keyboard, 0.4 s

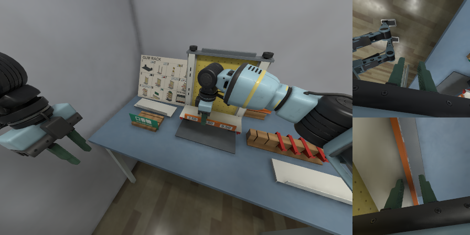R 129 380 387, 5 100 -1, -35 1 -94, 32. L -252 279 158, 21 97 -8, 22 3 98, 28. Base. Head 0 43. Camera 521, 0 69 73, 100 0 0

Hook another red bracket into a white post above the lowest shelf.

R> a2 r13
